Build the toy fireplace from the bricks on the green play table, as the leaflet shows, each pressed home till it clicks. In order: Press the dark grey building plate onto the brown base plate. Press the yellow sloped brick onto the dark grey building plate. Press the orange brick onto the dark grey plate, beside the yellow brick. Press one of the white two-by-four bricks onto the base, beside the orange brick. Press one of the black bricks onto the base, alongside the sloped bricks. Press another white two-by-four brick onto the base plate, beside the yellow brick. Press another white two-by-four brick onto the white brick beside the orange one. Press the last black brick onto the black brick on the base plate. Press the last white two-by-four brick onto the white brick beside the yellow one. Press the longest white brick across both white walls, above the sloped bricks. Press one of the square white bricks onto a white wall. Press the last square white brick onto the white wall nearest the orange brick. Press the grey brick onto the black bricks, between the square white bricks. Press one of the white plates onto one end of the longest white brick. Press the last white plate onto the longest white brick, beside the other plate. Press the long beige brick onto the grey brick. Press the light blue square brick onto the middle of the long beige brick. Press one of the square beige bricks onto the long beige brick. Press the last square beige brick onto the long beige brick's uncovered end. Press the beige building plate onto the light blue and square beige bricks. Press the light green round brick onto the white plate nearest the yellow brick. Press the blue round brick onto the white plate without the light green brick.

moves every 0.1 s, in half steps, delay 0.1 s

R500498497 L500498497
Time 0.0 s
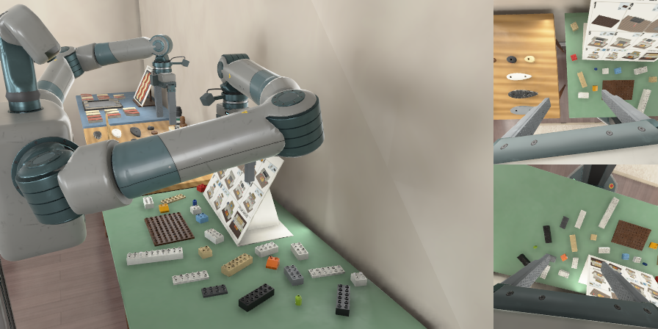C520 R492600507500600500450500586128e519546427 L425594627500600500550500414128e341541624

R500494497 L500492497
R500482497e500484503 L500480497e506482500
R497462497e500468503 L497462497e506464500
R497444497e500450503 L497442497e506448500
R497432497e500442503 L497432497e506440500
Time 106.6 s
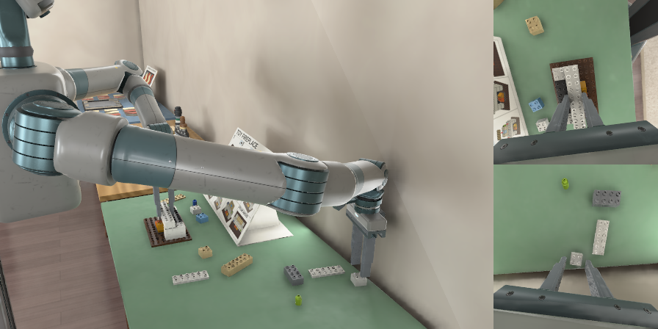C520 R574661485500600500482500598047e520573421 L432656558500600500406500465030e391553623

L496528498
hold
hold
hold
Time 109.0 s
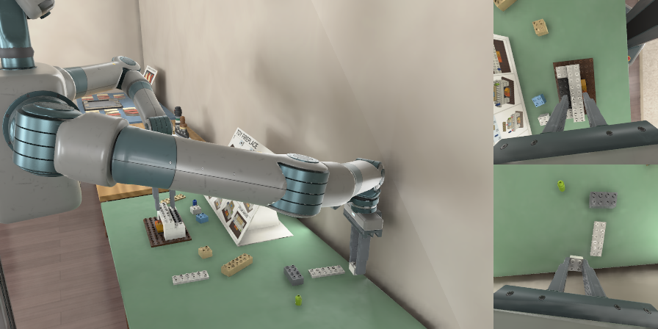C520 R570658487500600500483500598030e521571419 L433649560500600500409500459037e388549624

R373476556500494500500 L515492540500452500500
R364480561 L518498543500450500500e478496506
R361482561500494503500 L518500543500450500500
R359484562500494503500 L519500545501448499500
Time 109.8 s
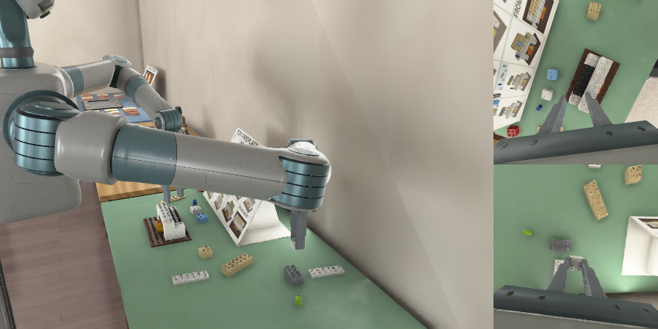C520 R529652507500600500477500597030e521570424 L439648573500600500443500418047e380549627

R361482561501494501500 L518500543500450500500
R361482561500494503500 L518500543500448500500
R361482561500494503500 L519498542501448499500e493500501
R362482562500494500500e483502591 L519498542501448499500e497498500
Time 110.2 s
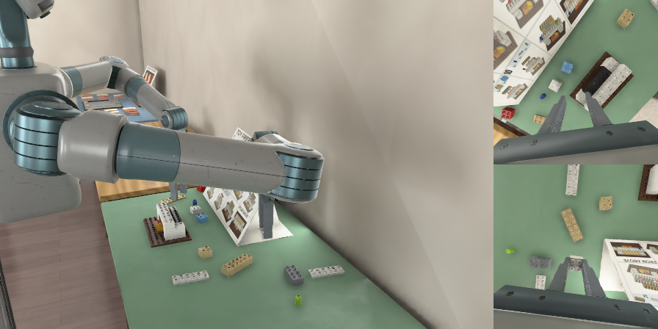C520 R507650517500600500474500597030e519571435 L442649581500600499469499405047e378549627

R362482562500494500500 L519498542500448500500
R362482562500494500500 L518498543500450500500
R359482562501494501500 L518500543500450500500
R361482561501494501500 L518500541501450501500
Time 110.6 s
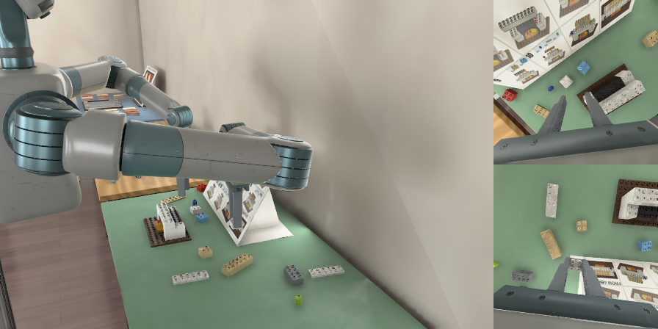C520 R486647528501600500471500596030e516571451 L445649588500600499496499400047e376549627

R361482561501494501500 L518502541503448500500
R361482561500494500500 L519504542503448500500
R362482562500494500500 L519512542501448499500
R367486558500494500500 L518522541500450500500
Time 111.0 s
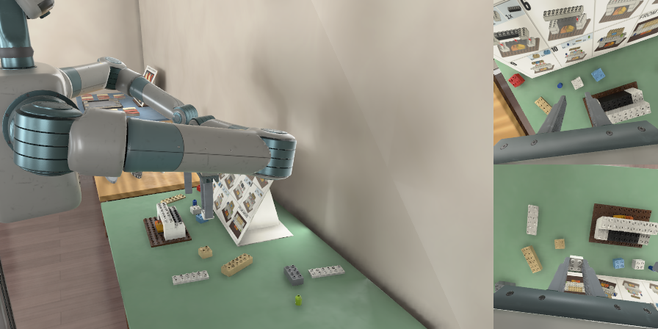C520 R464644538500600500468500595030e508572469 L448649595500600500525500403047e376551627

R390500548501494501500 L514534533500458500500e511516498
R418516534 L511542525500470500500
R452524519 L506532513501482499500
R477524507 L504518504
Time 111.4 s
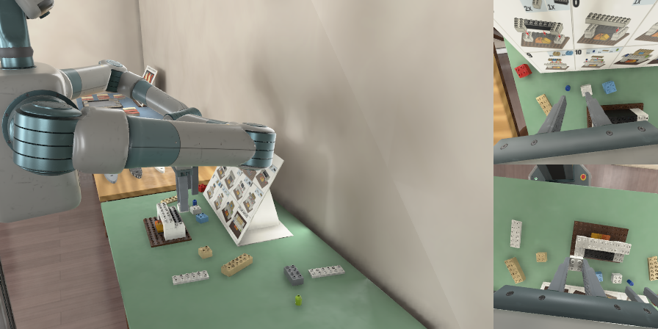C520 R447645546500600500465500594030e500574481 L450655600499600499545500411047e378553627

R492520500
R496518498
R499512499
R499508499
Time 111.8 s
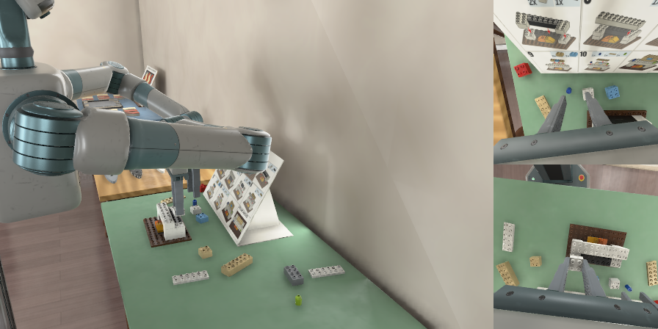C520 R445649547500600500465500594030e499576481 L450657601500600500547500412047e378554627

hold
hold
R500500497
hold
hold
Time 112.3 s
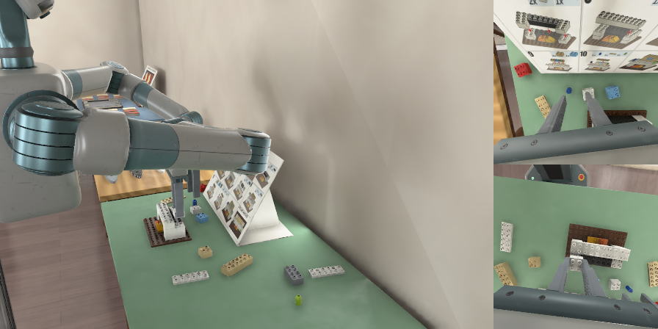C520 R445650547500600500465500594030e499577481 L450657601500600500547500412047e378554627

hold
hold
R502498496 L502496496
hold
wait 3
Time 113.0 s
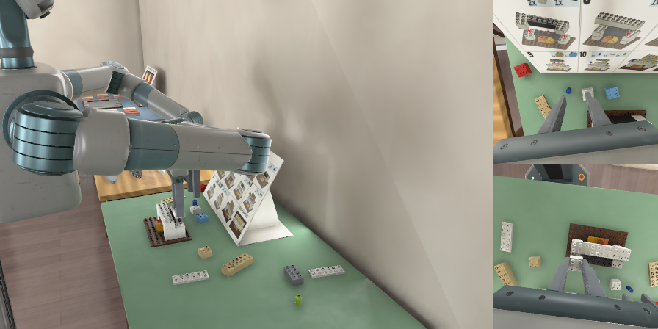C520 R446650547500600500465500594030e499577481 L451657600500600500547500412047e378554627

R499506496500502500500
R499516493
R498528491
R497536494
R497534494
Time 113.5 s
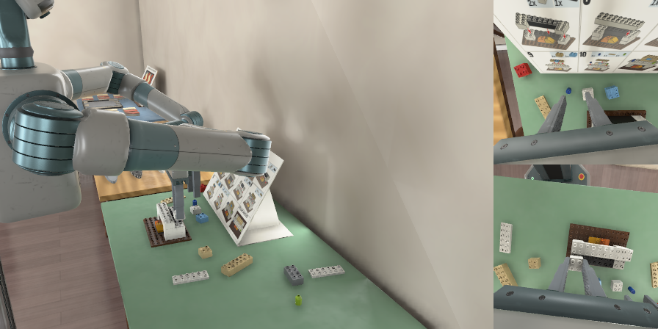C520 R446653546500600500466500594030e499579480 L451657600500600500547500412047e378554627

R497526497
R496514498
R496504501
R494500497
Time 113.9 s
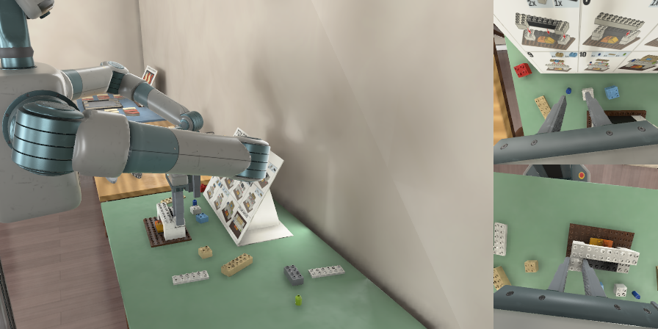C520 R445656546500600500466500594030e498581480 L451657600500600500547500412047e378554627

R496500493
R500500492
R506500495
R504500499
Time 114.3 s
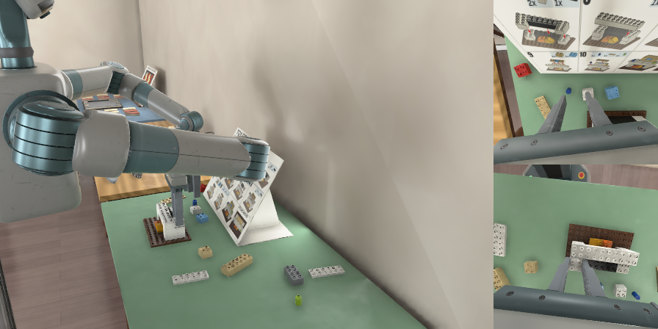C520 R445657546500600500466500594030e498581480 L451657601500600500547500412047e378554627

R500500503
R499504501
R499510499
R499514496
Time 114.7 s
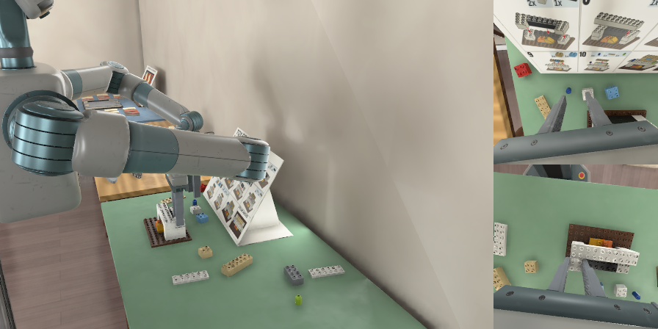C520 R445657546500600500466500594030e498581480 L451657600500600500547500412047e378554627

R499518496
hold
hold
hold
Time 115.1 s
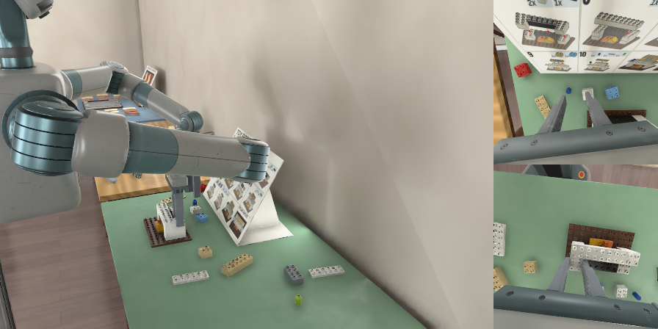C520 R445657546500600501466499594030e498581480 L451657600500600500547500412047e378554627

R499506496
R499500496499500499510
R499500496499500499507
R499498499
hold
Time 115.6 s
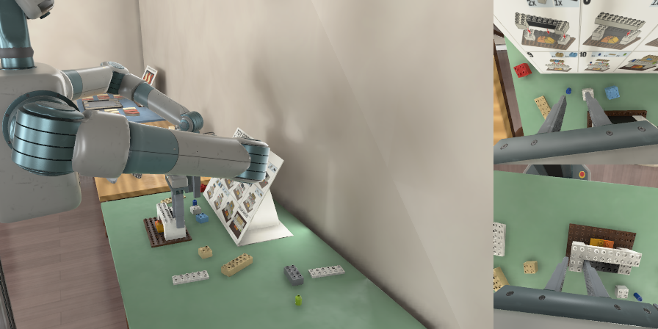C520 R445658546500600500466500594037e498581480 L451657601500600500547500412047e378554627

R499492499 L499496493
R499484499 L502498479
R499472499 L509502462
R500464497 L513506448
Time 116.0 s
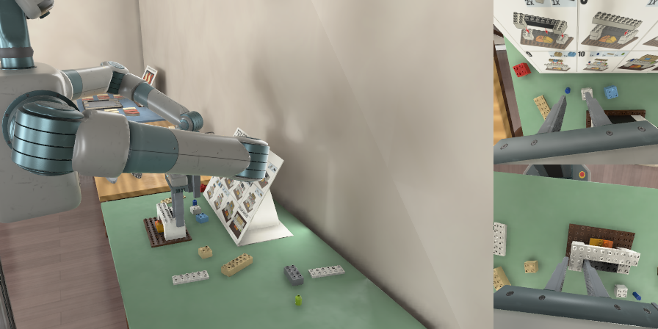C520 R445656546500600500466500594037e498580480 L451657598500600500547500412047e379554627

R503460494 L514510444
R518460484 L509516457
R537462472500502500500 L504518475
R569472454 L501514489
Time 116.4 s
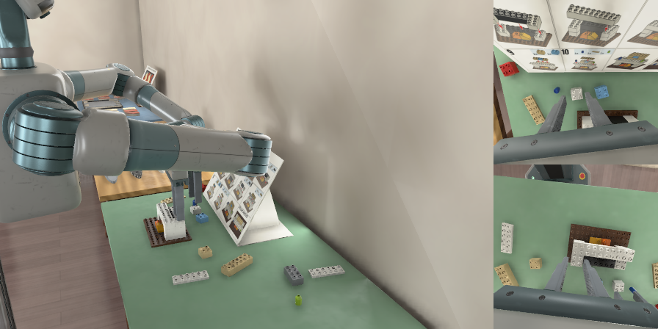C520 R447650544500600500466500594037e501576479 L453659591500600500547500412047e384556625

R595486438500502500540
R613498425500502500540 L500502497
R620504418500502500540
R622508417
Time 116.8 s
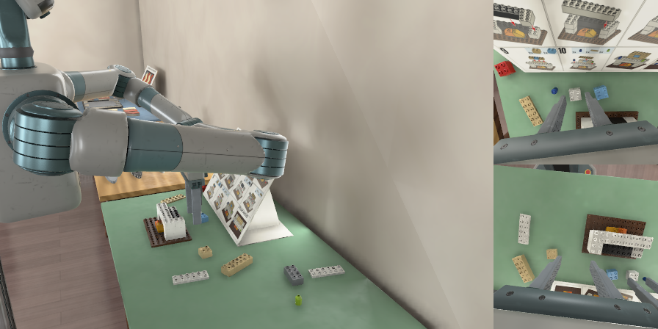C520 R464649534500600500467500594079e510574463 L453660591500600500547500412047e384557625

R622508417499502501500
R620510418
R620510418500504500500
R622510417
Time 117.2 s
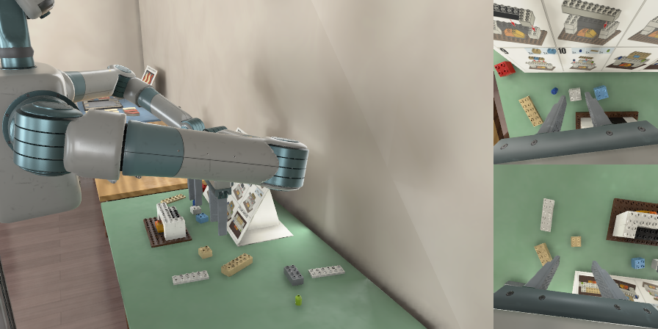C520 R483651521500600500468500595079e517572444 L453660591500600500547500412047e384557625

R623510416
R623508419
R623508419500502500500
R623508419
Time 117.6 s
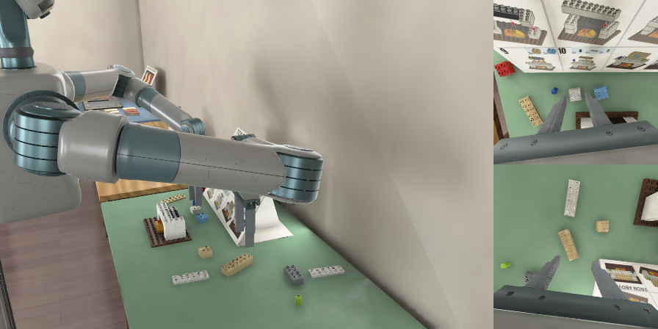C520 R502652508500600500469500595079e520571426 L453660591500600500547500412047e384557625

R623510419
R622510417499504499500
R617512421
R595520436
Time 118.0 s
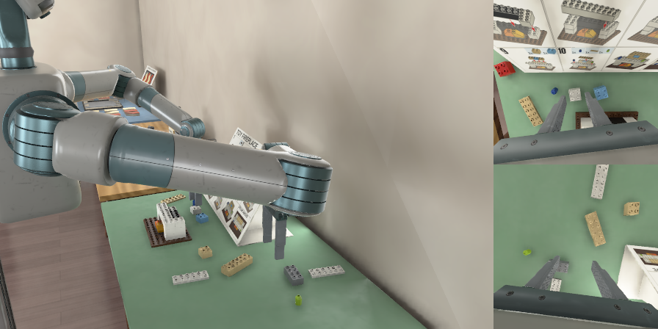C520 R522654496499600500470500595079e521569412 L453660591500600500547500412047e384557625

R568530452
R538534471
R519530485
R506520495
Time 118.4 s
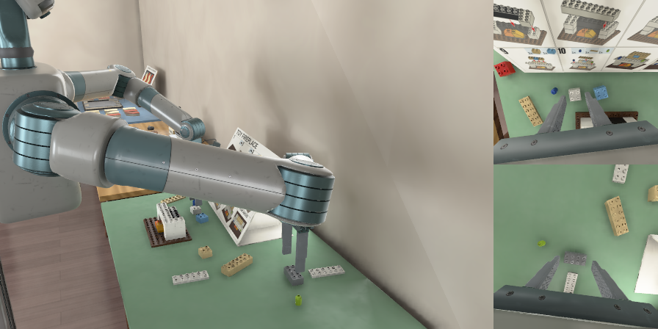C520 R531659490500600500471500596079e520571408 L453660591500600500547500412047e384557625

hold
hold
hold
hold
hold
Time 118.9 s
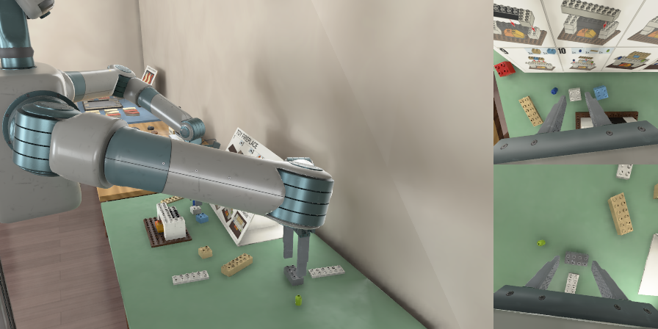C520 R531661490500600500471500596079e520572408 L453660591500600500547500412047e384557625

hold
R497498500
L497498500
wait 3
L497518500
L496538501500502500500e510516496
L496548501
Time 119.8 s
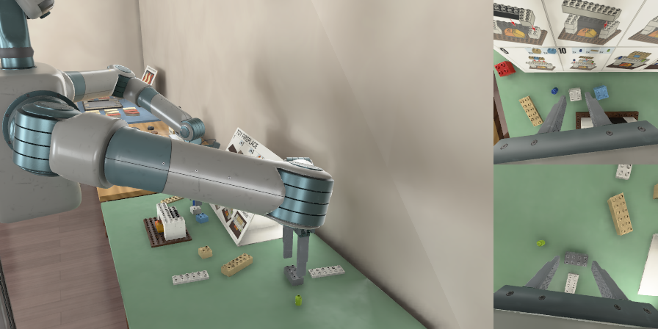C520 R531661490500600500471500596079e520572408 L453662591500600500547500412047e384558625

L497544500
L499530499
L499514499
hold
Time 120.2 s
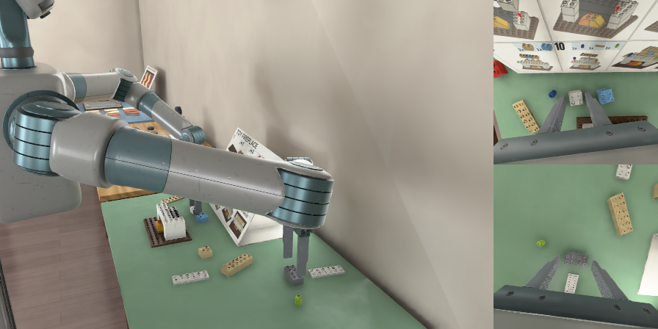C520 R531661490500600500471500596079e520572408 L453668592500600500547500412047e385561625

L499500499500502500460
L499498499500502500460
L499498499500500500470
hold
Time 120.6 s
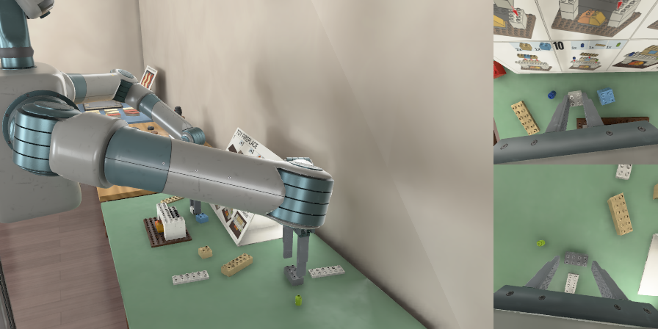C520 R531661490500600500471500596079e520572408 L453669592500600500546500411030e385561625

L499496499
L499488499
L499478499
L499460499
L499446499
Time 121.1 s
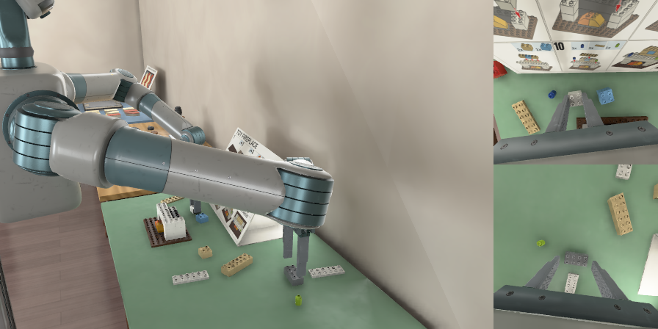C520 R531661490500600500471500596079e520572408 L453667591500600500546500411030e385559625

L497428497
L492416494500502500500e488456505
L476410479500506500500e478450509
L453412459500510500500
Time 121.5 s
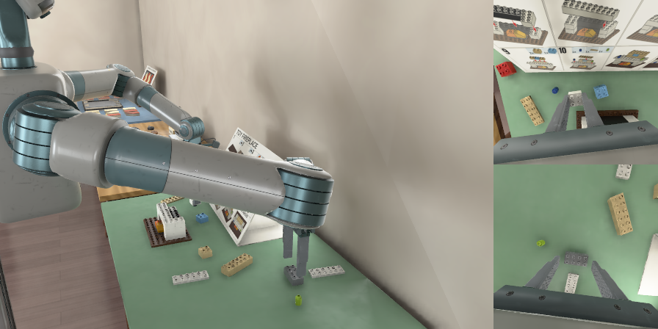C520 R531661490500600500471500596079e520572408 L452656591500600500546500411030e382553626

L427428437500514500500
L411448422499518501500
L416476428500516503500
L434500441500514503500
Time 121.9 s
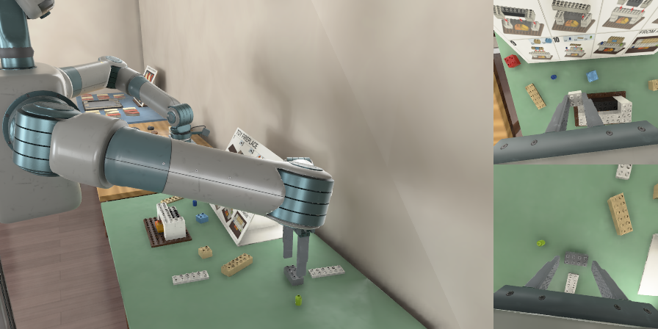C520 R531660490500600500471500596079e520572408 L441645582501600500539500408030e375549628

L457514464
L477522480e503510500
L490520492e506508500
L497516497e507506499
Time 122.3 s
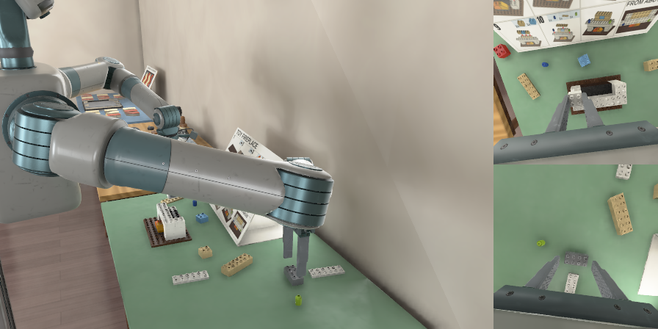C520 R531661490500600500471500596079e520572408 L435647576500600500535500406030e375550628

L499512499e506504500
L499508499
hold
hold
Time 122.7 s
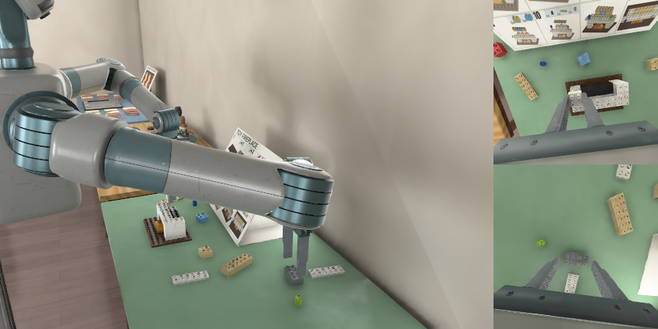C520 R531661490500600500471500596079e520572408 L435649576500600500535500406030e375551628

hold
hold
L497506497
L496516498
L496528498499498499500
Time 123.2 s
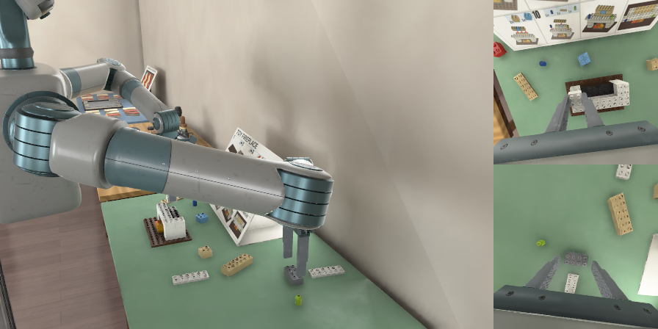C520 R531661490500600500471500596079e520572408 L435650576500600500535500406030e375552628

L496536498
L496534498
L496526498
L497514500
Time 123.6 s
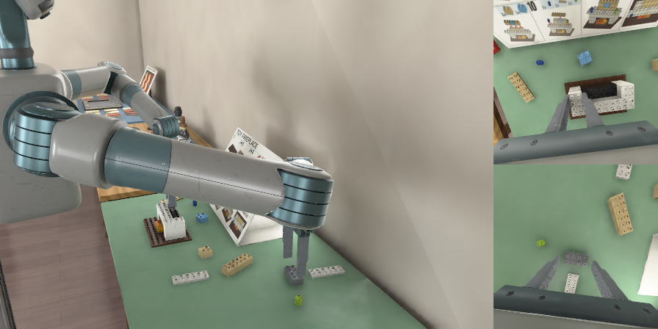C520 R531661490500600500471500596079e520572408 L434656576500600500535500406030e375555628

L496506501
L494500497
L495500494
L499500493
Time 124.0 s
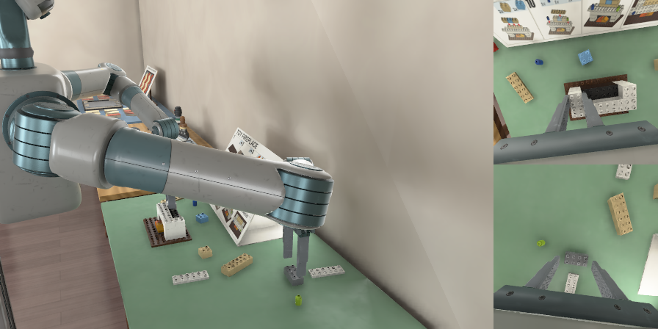C520 R531661490500600500471500596079e520572408 L434657576500600500536500407030e375556628

L504500496
L503500500
L500500506
L497504503
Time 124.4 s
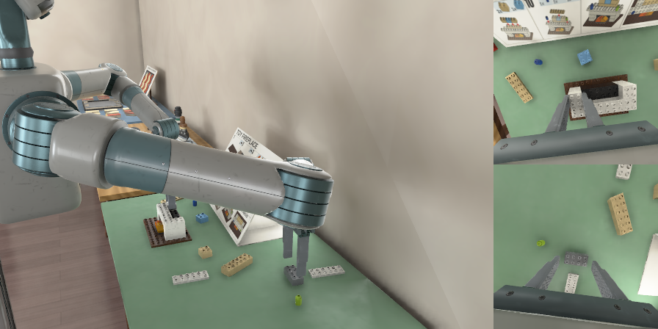C520 R531661490500600500471500596079e520572408 L434657576500600499535499406030e375556628

L497510500
L497514497
L497518497
hold
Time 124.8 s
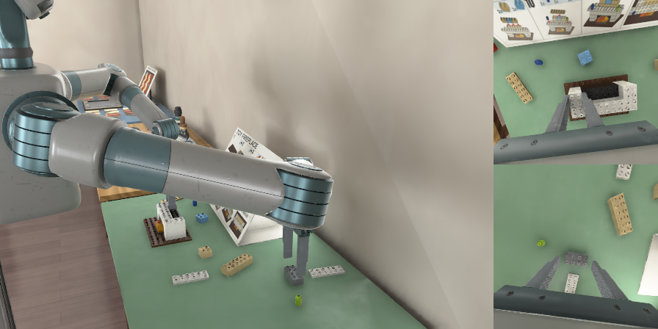C520 R531660490500600500471500596079e520572408 L434657576500600500535500406030e375556627

hold
hold
R499516501 L497506497
R497532503 L497500497
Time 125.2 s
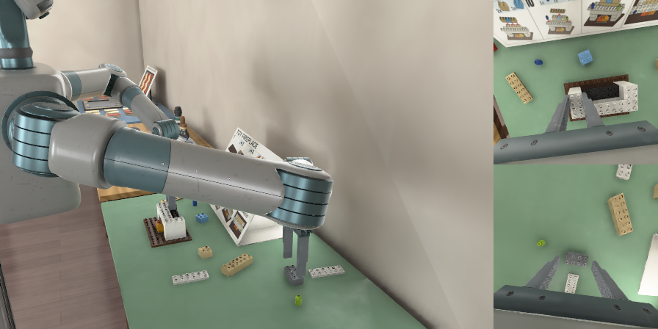C520 R531661490500600500471500596079e520572408 L434657576500600500535500406030e376556627

R496542501
R497540500
R499526499
hold
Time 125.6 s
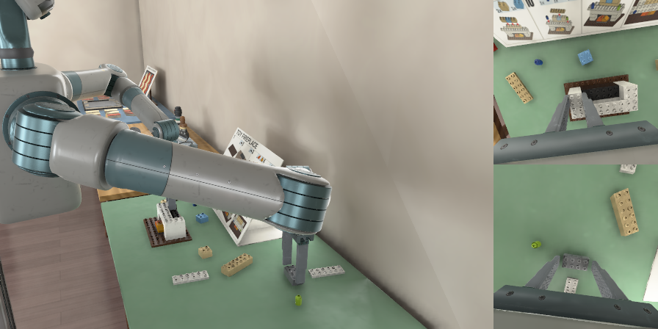C520 R531667490500600500471500596079e519576409 L434657576500600500535500406030e376556627

R499504499
R499500499501500499460 L499498499500500500510
R499500499500500500460 L499498499500500500507
R499498499500500500460
